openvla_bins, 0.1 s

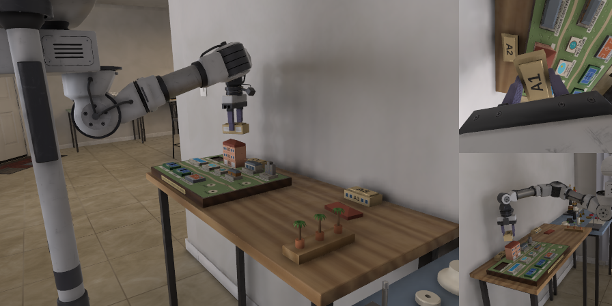R 25 -102 1299, 5 98 21, -53 20 -82, 49. Base. Camera 1178, -5 -98 -21

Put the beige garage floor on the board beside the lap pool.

117 126 142 128 146 130 93 128 128 128
